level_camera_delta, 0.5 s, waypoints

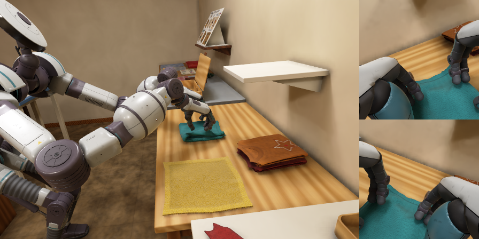R 60 427 890, 0 97 25, 100 -2 8, 41, tips 22 27 153, 30 89 154, 6 89 154. L 50 428 1000, 5 97 -26, -100 3 -8, 40, tips 21 -28 153, 30 -88 155, 6 -88 155. Base. Camera 493, -3 40 92, 100 7 0

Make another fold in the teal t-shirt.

R501516502500500496499t500501500i500500500m500499500 L501516498500500497499t500500500i500500500m500500500 B500500500
